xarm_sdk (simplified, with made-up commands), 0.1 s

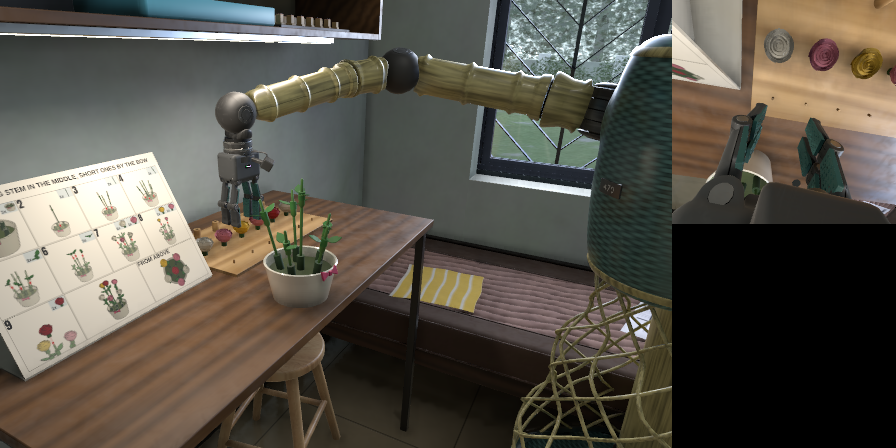R 927 -231 122, -1 0 -100, -66 -75 1, 55. Camera 839 855 493, -11 -93 -34, -99 11 2
arm.set_servo_cartesian([926.8, -231.5, 122.1, 179.4, 0.5, -41.6])
arm.set_gripper_position(414)

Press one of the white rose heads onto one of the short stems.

arm.set_servo_cartesian([971.2, -247.6, 97.6, 179.8, 0.2, -38.0])
